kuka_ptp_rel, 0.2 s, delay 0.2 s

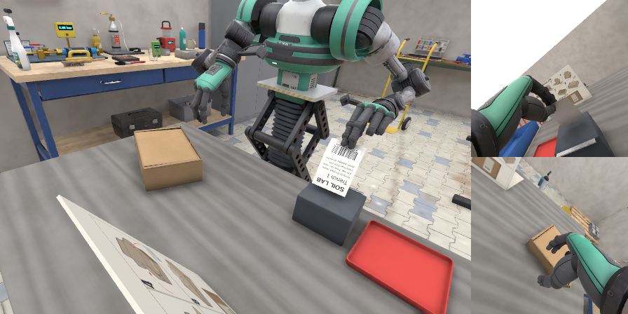R joints 55 8 -58 100 19 -102 60, 480 55 163, -5 -1 -100, 100 -1 -5, 60, tips 15 9 125, 24 84 126, 6 85 126, -10 41 66, -21 39 59. L joints -51 28 36 137 4 -7 40, 384 400 183, 77 6 -64, -63 -5 -77, 0, tips 15 -40 124, 24 -50 125, 7 -51 125, -10 -41 57, -22 -41 51. Torso joints 328. Base. Camera 918 555 409, -64 -59 -49, -70 71 7

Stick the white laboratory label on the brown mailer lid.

R: PTP_REL {A1 -2.51, A2 8.49, A3 4.05, A4 1.67, A5 7.67, A6 8.88, A7 -12.40}
L: PTP_REL {A1 7.20, A2 -0.76, A3 -9.22, A4 0.23, A5 -3.40, A6 -3.88, A7 -2.53}
L: GRIP(0.3)
